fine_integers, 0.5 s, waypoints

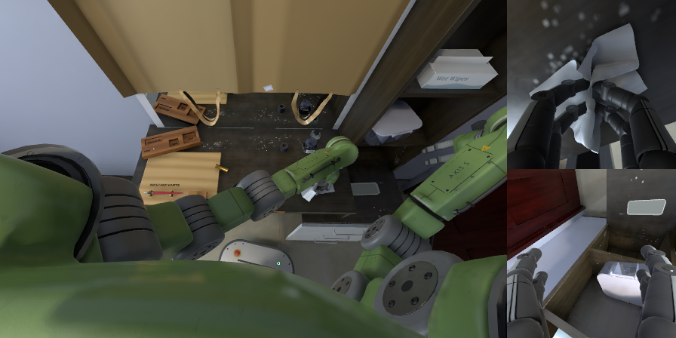R 512 -505 294, 39 -39 -84, -11 88 -46, 126, tips 18 -74 147, 18 74 147, -18 74 147, -18 -74 147. L 461 -180 15, 0 0 -100, -31 -95 0, 0, tips 18 7 145, 18 -9 145, -18 -8 145, -18 8 145. Base. Camera 95 11 775, 44 10 -89, 22 -98 0
51214,-50497,29402,-2797,26913,-6255,12610,1842,-7385,14667,1842,7365,14673,-1842,7365,14673,-1842,-7367,14672,46138,-18037,1509,-31003,4938,56,0,1830,654,14530,1842,-939,14506,-1842,-763,14527,-1842,780,14534,0,0,0

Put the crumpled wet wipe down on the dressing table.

51215,-50501,29394,-2800,26914,-6266,12610,1842,-7382,14668,1842,7362,14674,-1842,7362,14674,-1842,-7363,14674,46136,-18029,1499,-31005,4942,55,5968,1830,3870,14625,1842,-3711,14638,-1842,-3745,14655,-1842,3879,14647,-4,-2,2
